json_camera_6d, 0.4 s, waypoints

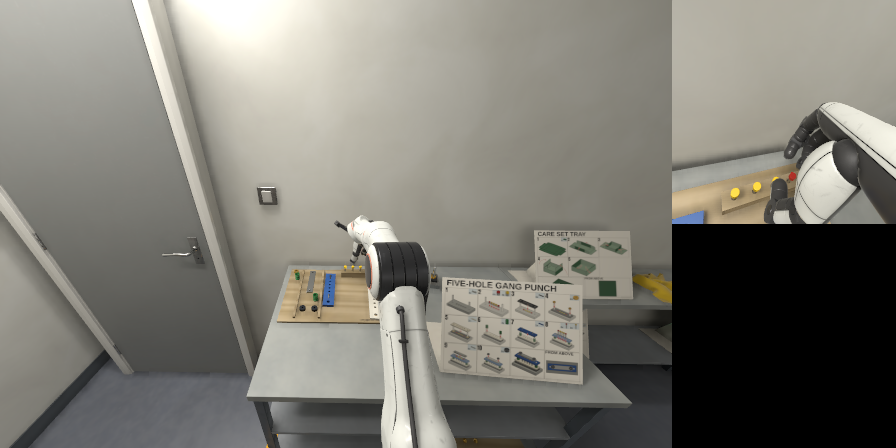R 111 159 1064, -19 77 60, 63 -37 68, 20, tips 25 38 155, 24 95 157, 8 62 105, -14 57 94, -30 56 84. Base. Camera 756, 0 -89 -46
{"arm": {"position": [0.111, 0.159, 1.064], "rotation": [-0.749, -0.513, 0.420, 0.634, -0.370, 0.679], "gripper": 0.020, "thumb": [0.025, 0.038, 0.155], "index": [0.024, 0.095, 0.157], "middle": [0.008, 0.062, 0.105], "ring": [-0.014, 0.057, 0.094], "little": [-0.030, 0.056, 0.084]}, "base": [0.000, 0.000, 0.000]}

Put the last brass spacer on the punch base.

{"arm": {"position": [-0.035, 0.156, 1.078], "rotation": [-0.758, -0.505, 0.413, 0.622, -0.367, 0.692], "gripper": 0.020, "thumb": [0.024, 0.037, 0.155], "index": [0.024, 0.095, 0.157], "middle": [0.008, 0.062, 0.106], "ring": [-0.014, 0.058, 0.093], "little": [-0.030, 0.056, 0.084]}, "base": [0.000, 0.000, 0.000]}
